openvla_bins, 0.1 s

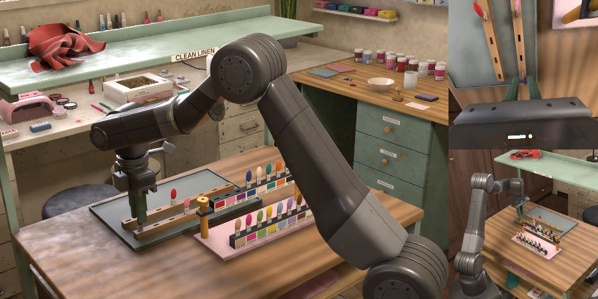R -194 148 1291, 3 92 39, 59 30 -75, 19. Base. Camera 706, -3 -92 -39

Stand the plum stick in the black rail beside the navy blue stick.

128 131 130 128 128 128 45 128 128 128
